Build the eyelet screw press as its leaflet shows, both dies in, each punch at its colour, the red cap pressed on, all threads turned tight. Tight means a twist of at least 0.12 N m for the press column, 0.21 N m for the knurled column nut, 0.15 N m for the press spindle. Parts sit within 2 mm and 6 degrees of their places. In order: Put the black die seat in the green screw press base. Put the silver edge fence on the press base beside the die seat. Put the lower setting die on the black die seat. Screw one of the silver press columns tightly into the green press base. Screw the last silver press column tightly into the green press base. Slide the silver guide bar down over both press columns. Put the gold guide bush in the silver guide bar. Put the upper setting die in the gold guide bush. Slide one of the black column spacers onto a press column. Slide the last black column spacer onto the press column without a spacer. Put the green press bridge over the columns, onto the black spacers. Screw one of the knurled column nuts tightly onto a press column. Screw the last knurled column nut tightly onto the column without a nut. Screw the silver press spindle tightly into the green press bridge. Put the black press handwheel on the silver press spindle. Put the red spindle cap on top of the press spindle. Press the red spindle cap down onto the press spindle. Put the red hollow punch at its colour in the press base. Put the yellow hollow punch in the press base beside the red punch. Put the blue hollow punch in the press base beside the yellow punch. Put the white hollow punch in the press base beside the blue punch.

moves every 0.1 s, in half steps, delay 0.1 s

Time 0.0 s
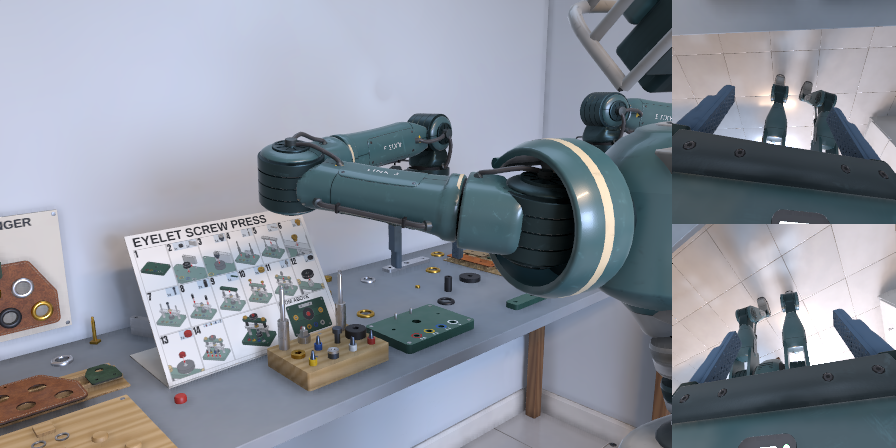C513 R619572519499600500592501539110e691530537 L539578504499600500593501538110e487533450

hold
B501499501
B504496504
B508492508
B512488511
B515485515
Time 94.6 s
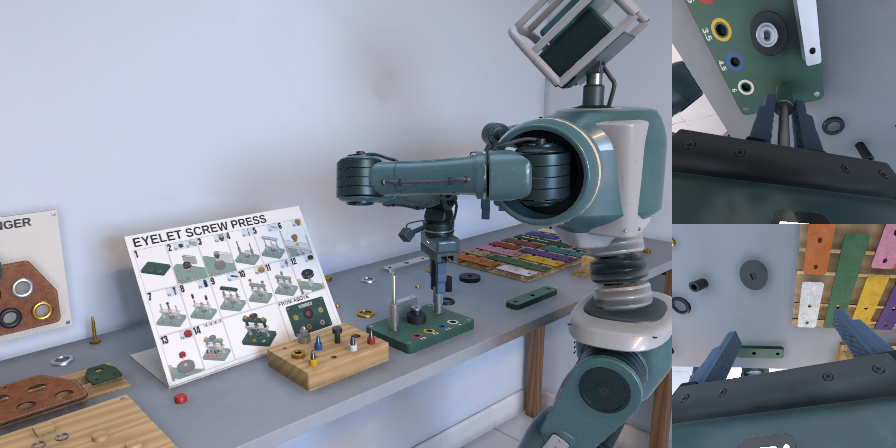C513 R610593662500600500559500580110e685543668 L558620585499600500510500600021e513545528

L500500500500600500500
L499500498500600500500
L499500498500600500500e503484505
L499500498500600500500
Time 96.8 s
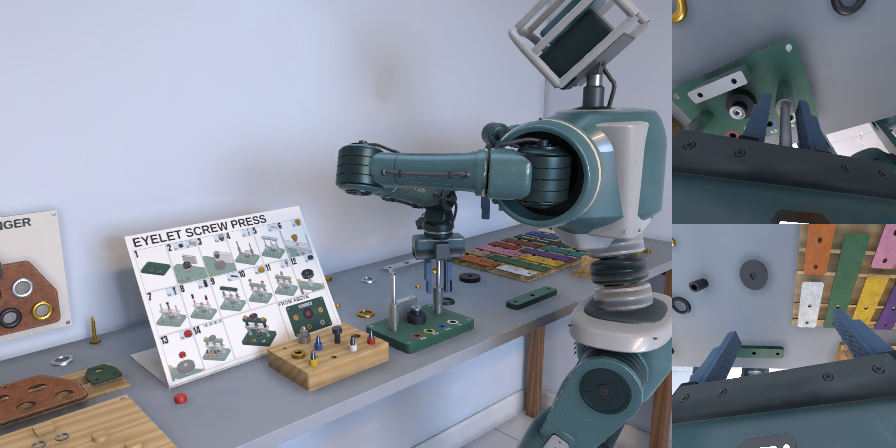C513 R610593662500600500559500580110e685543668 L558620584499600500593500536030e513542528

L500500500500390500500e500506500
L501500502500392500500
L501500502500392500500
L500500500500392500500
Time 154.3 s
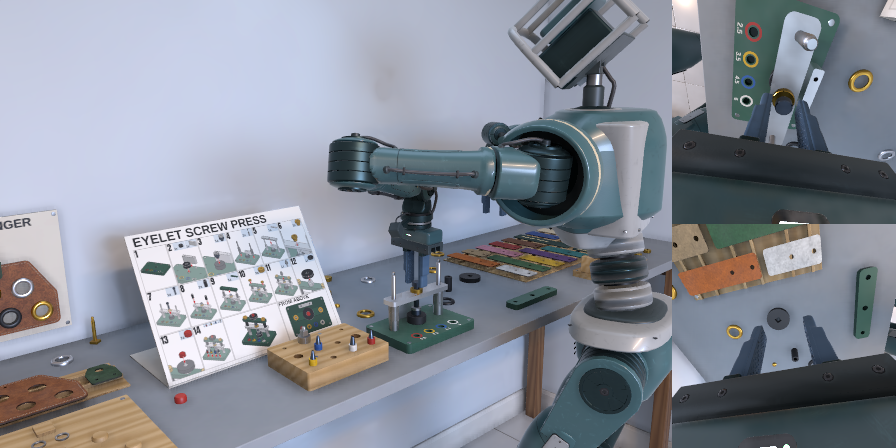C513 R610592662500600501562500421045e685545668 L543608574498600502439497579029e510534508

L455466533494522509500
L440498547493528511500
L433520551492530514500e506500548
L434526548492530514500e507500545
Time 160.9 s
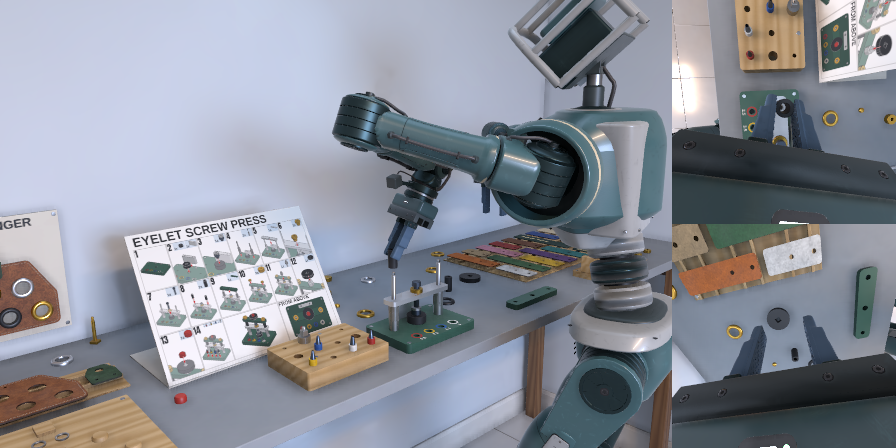C513 R610592662500600501562500421045e685545668 L529593562455587481461500592019e513520515

L502512499
L500512500
L500512500
L500510500
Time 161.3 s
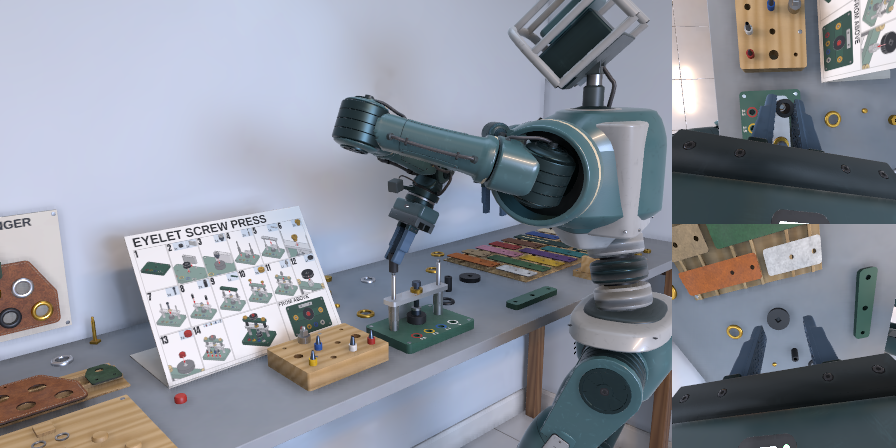C513 R610592662500600501562500421045e685545668 L529595563454587481461500592019e513521516

L500510500
L500510500
L500510500
hold
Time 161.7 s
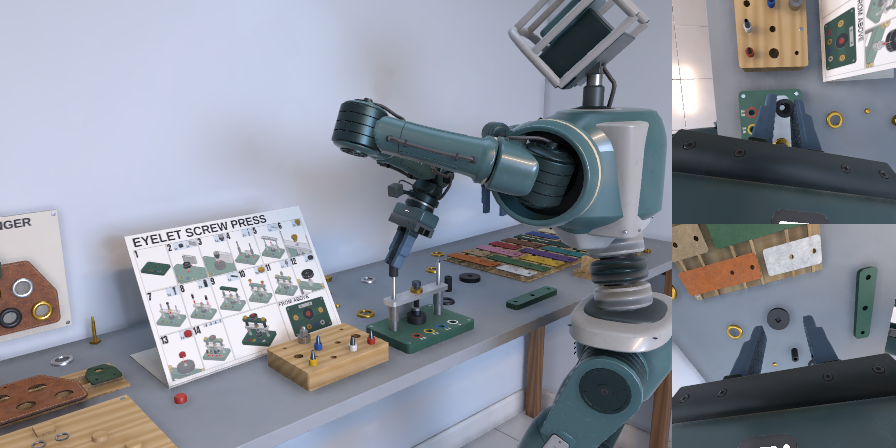C513 R610592662500600501562500421045e685545668 L529598562454587481461500592019e513523516

hold
hold
L500514500
L500528500
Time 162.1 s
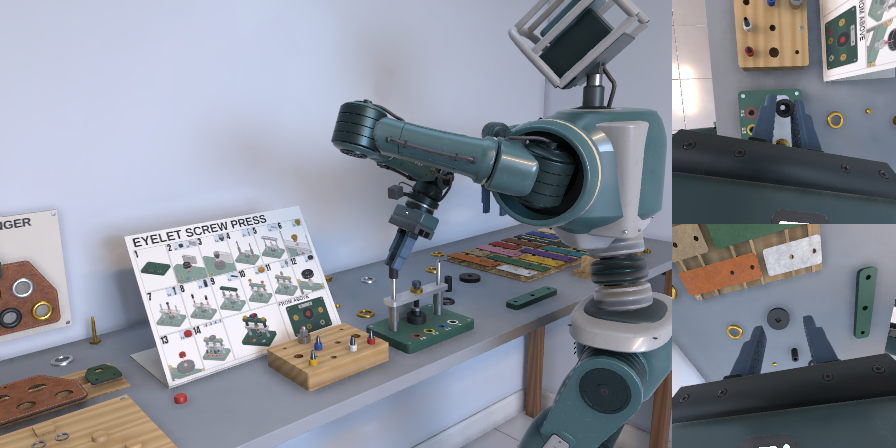C513 R610592662500600501562500421045e685545668 L529599563454587481461500592019e513523517

L500536500
L500534500
L500530500
L500528500
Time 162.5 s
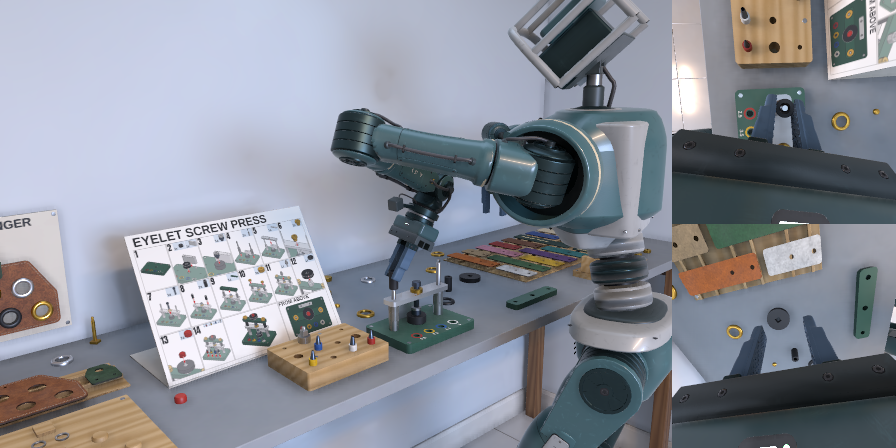C513 R610592662500600501562500421045e685545668 L529606563454587481461500592019e512528519

L500522500
L500516500
L500508500
hold
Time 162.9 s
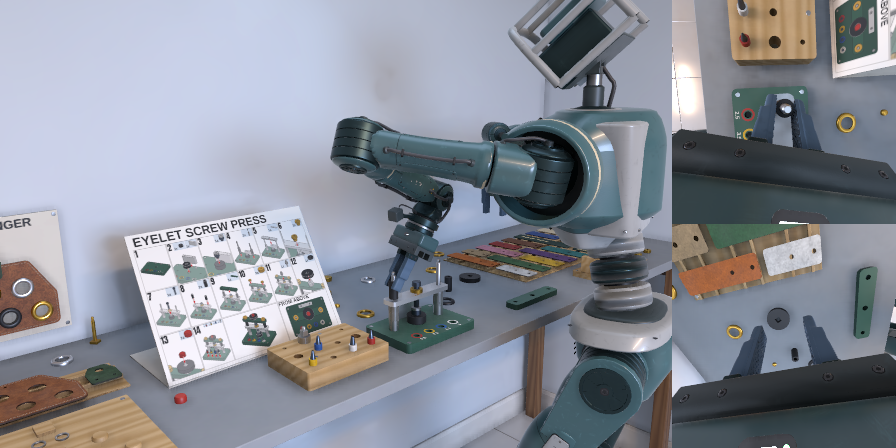C513 R610592662500600501562500421045e685545668 L529610563454587481461500592019e512530520

hold
R500500500498500501486 L500502500499500498510
hold
L500502500500500500500
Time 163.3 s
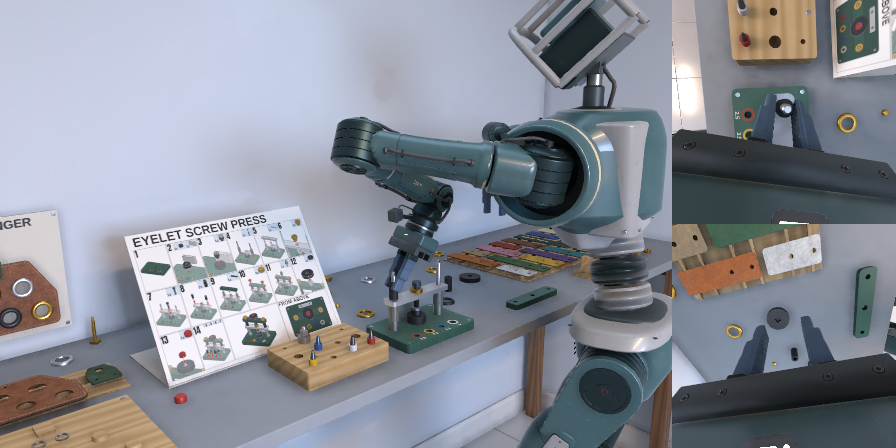C513 R610592662500600500562500421031e685545667 L529610563455587480461501592029e512530520

hold
R495504496 L502488499
R486514490502500499500 L500468500
R475524483 L499448498e504462483
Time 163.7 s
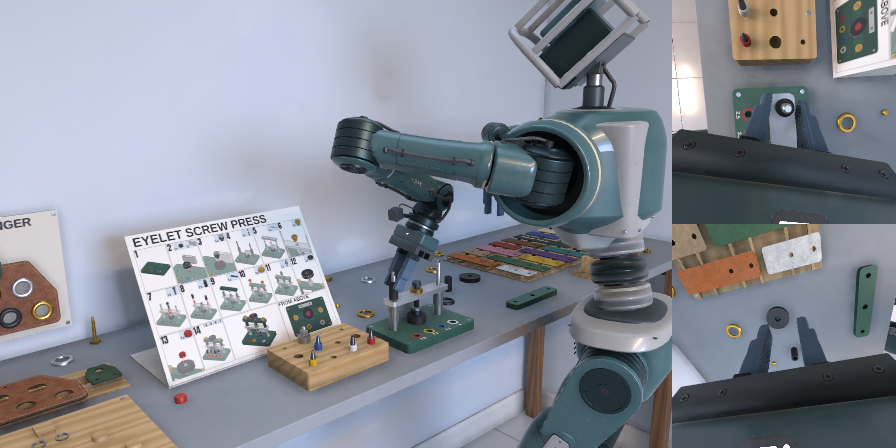C513 R609594661500600500562500421031e683545668 L529607563454587481461500592029e512528519

R465532474 L499432498502500496500
R458538470 L491432482505500490500
R451544467 L477448455507500481500
R447544464 L465472437510500475500
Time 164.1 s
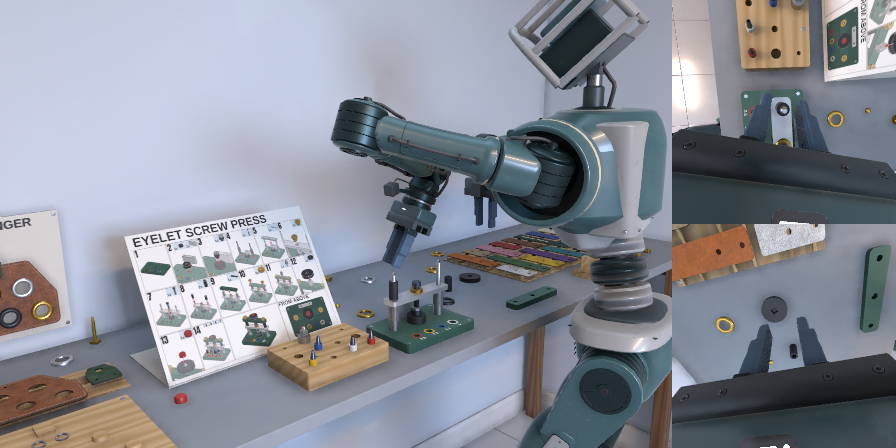C513 R599603654500600500562500421031e673549671 L526593556464592485461500592029e512521504

R446546463 L463490429513500471500
R446548463e433522506 L462500427514500470500
R447548464 L462502427513500471500
R447546464 L464500431511500472500
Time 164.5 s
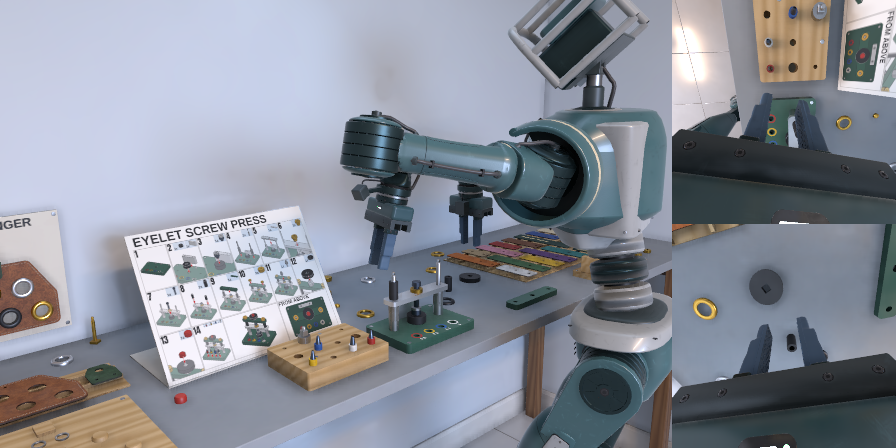C513 R587613646500600500562500421031e658555673 L517593539486599494461500592029e518529471

R450546465 L465500437510500475500
R455540469 L469500446507500481500
R461536472 L474500455506500487500
R467530478 L483500468504500491500
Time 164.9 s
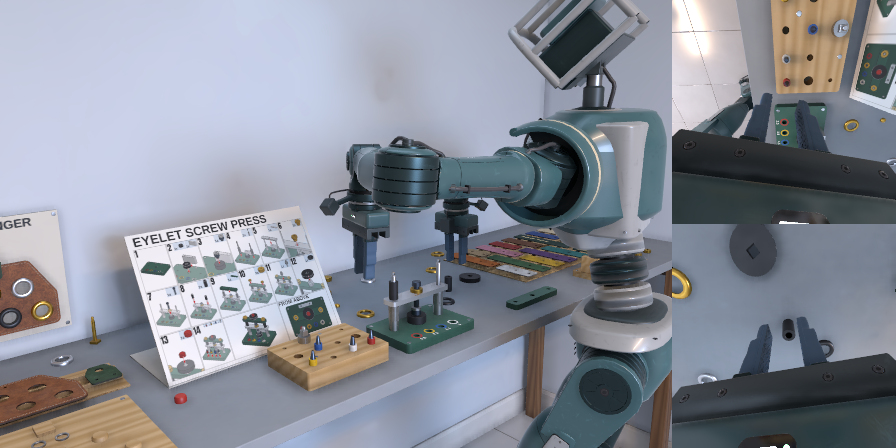C513 R577622639500600500562500421031e646561671 L511593528499600501461499592029e527536455

R472526482 L493500485
R480516487
hold
hold
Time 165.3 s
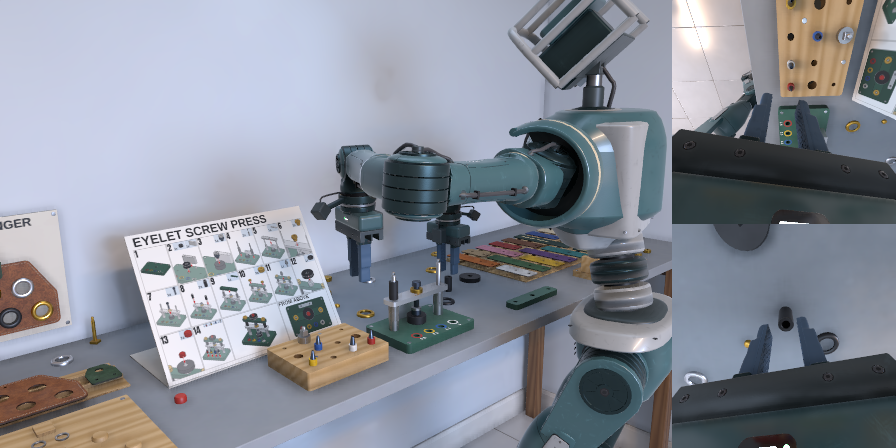C513 R574625637500600500562500421031e641563669 L511593527501600500461500592029e528537453

hold
R502510499
R502518496498500501500
R502526496
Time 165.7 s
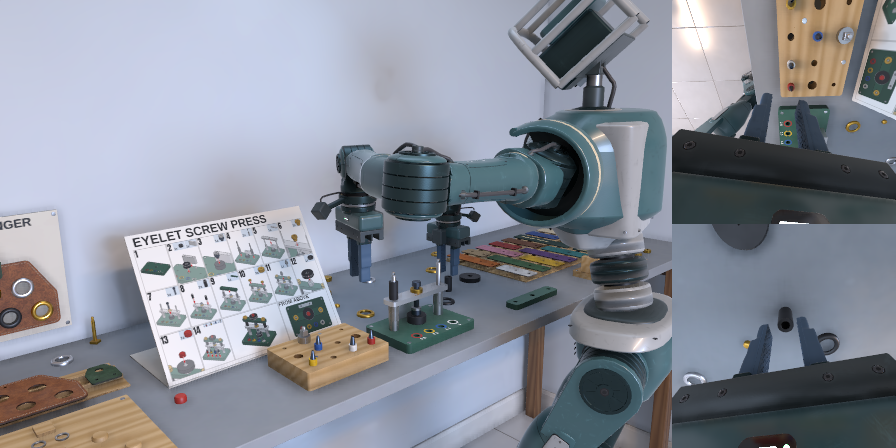C513 R574627636500600499562499421031e641564669 L511593527500600500461500592029e528537453

R501530497
R500528500
R500522500
R500512500
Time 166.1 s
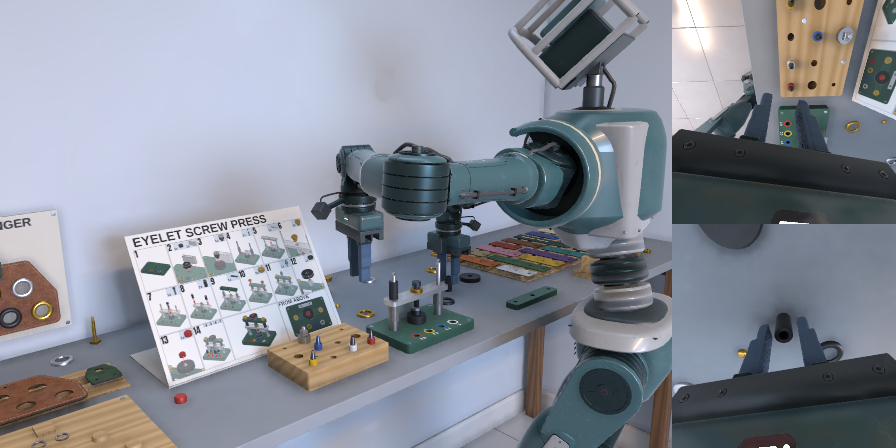C513 R574633636500600499562499421031e641567669 L511593527500600500461500592029e528537453

hold
hold
R500500500501500502469
hold
hold
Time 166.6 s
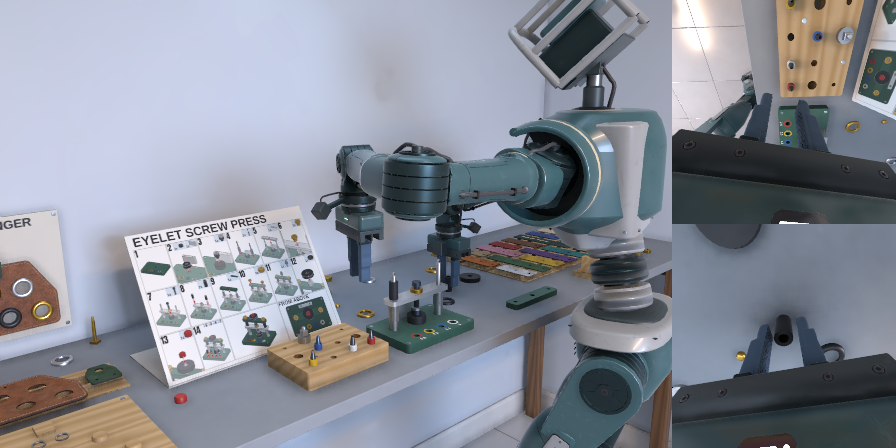C513 R574633636499600499562500421022e641567668 L511593527500600500461500592029e528537453

hold
R500498500
R501482497
R497462492499500498500
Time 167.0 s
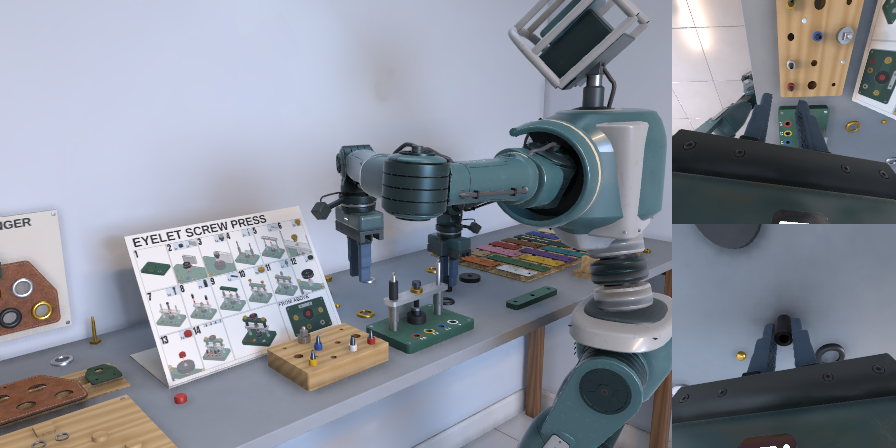C513 R574632636499600499562500421019e642566669 L511593527500600500461500592029e528537453

R491448475
R486444455
R480440437
R477444425500500500500e440484488
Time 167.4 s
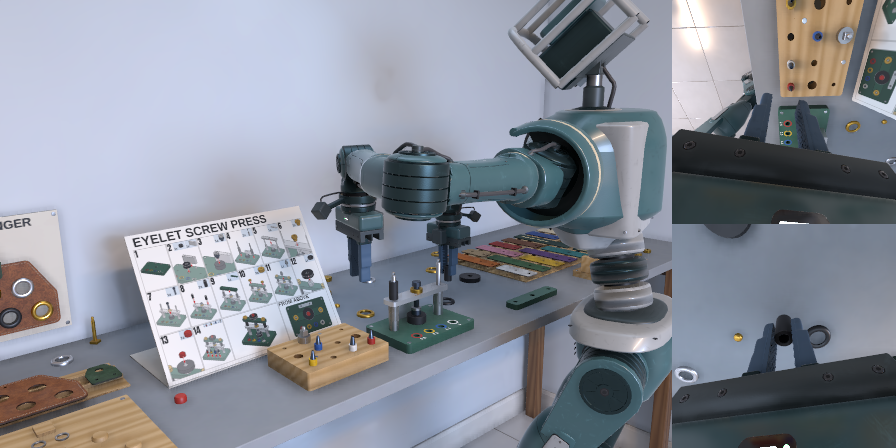C513 R572621629500600499562499421019e635563668 L511593527500600500461500592029e528537453

R475444421e432482481
R475444419e429484476
R475444419
R476446420
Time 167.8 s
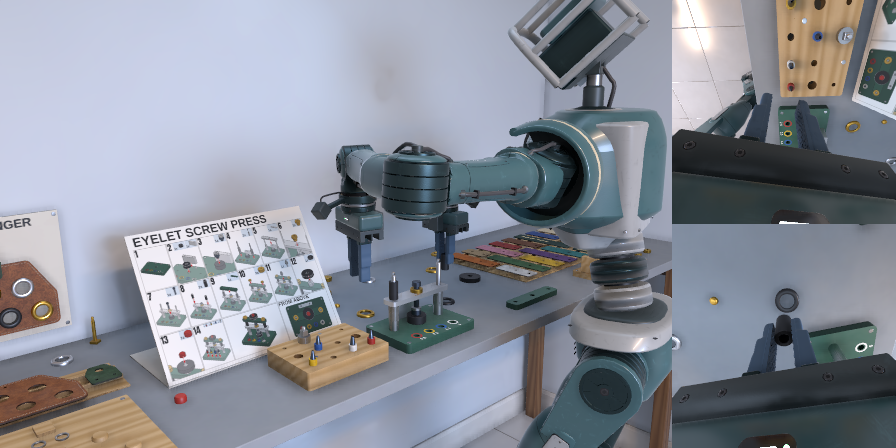C513 R567607609500600499562499421019e619560663 L511593527500600500461500592029e528537454

R475446422
R476448423
R479454428e441458461
R480462434e450452465
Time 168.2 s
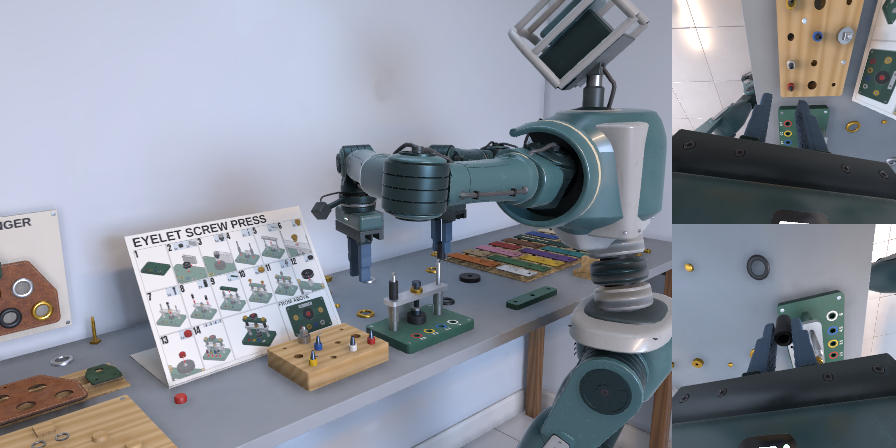C513 R562596593500600499562499421019e604553654 L511593527500600500461500592029e528537454

R484476444e456466464
R486490455e468488468 Le501500502
R491496475499502503500e485500483
hold
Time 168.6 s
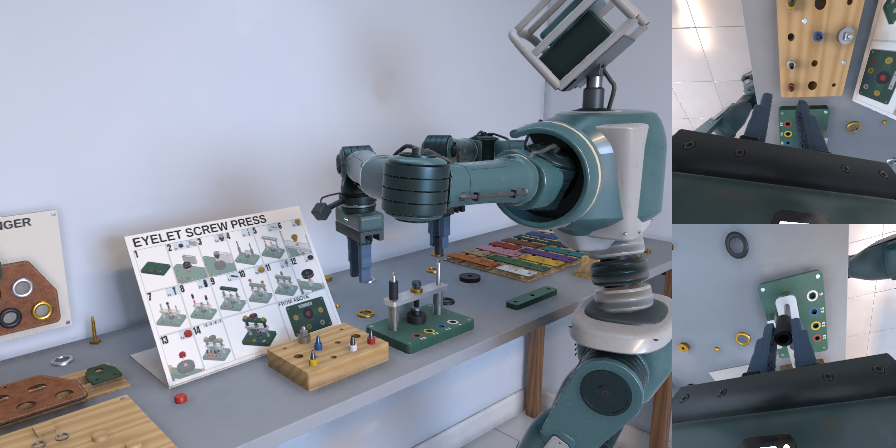C513 R559593583500600499561499421019e597549647 L511593527500600500461500592029e528537454

hold
hold
hold
R500504500
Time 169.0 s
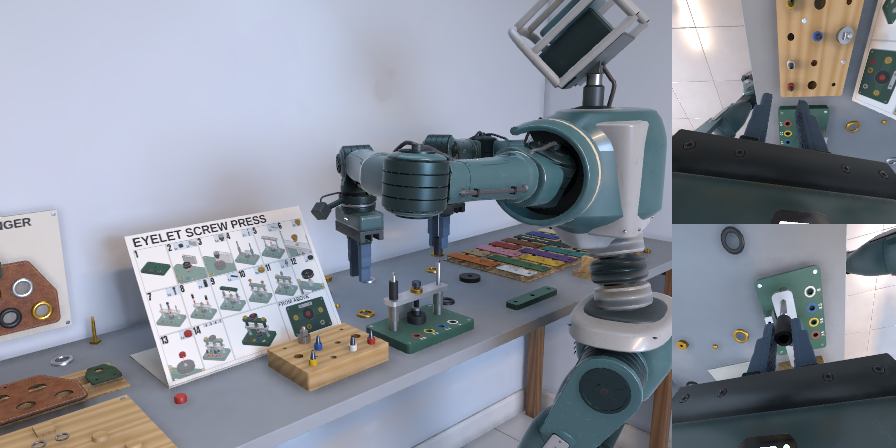C513 R559593583499600499561500421019e597549647 L511593527500600500461500592029e528537453

R501508502
R501510502502500499500
R501512502
R500512500
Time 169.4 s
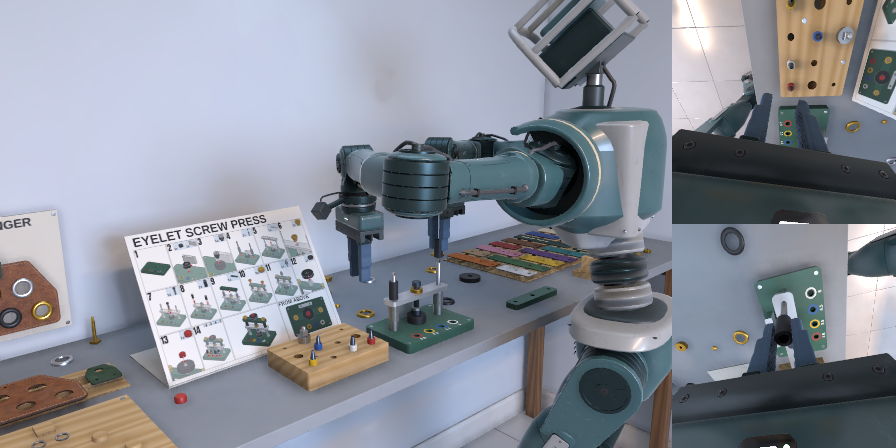C513 R559595583500600500561500421019e597550647 L511593527500600500461500592029e528537454

R500512500
R500510500
R500510500
R500512500
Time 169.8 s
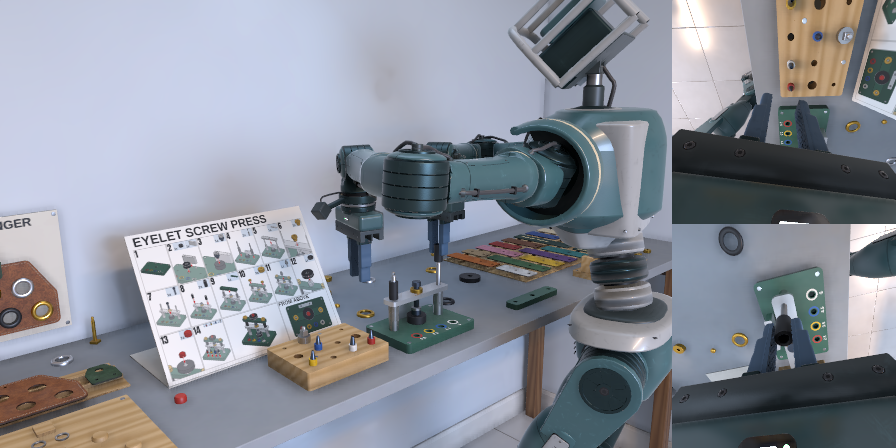C513 R559597583499600499561500421019e597551647 L511593527500600500461500592029e528537453

R500510500
hold
hold
hold
R500514500
